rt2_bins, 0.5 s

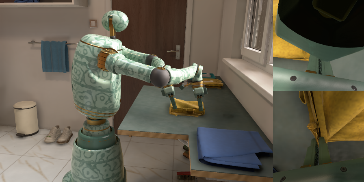R 606 -269 844, 17 -15 -97, 20 97 -12, 4. L 468 -234 843, 31 -18 -93, -22 -97 11, 3. Base. Camera 188 -1564 1289, 5 97 -26, 100 -5 1

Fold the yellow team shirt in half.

0 126 120 127 128 128 128 213 126 121 127 117 132 128 214 128 128 128
